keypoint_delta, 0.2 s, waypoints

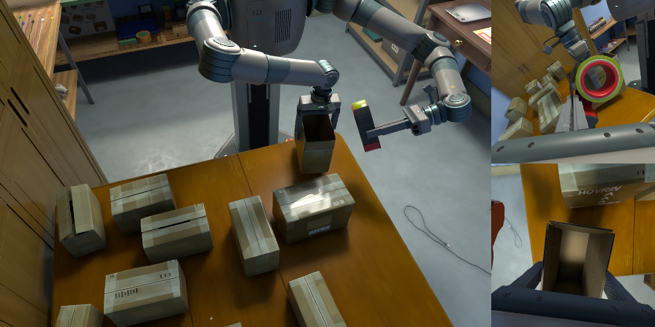R 208 922 896, -1 100 0, -100 -1 -4, 104. L 370 839 814, -93 37 -1, 14 37 92, 3. Base. Camera 1085, -3 77 64, 100 4 0

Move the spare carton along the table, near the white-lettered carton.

R537517512497499497506500503 L552517505484448496488447506 B500500500
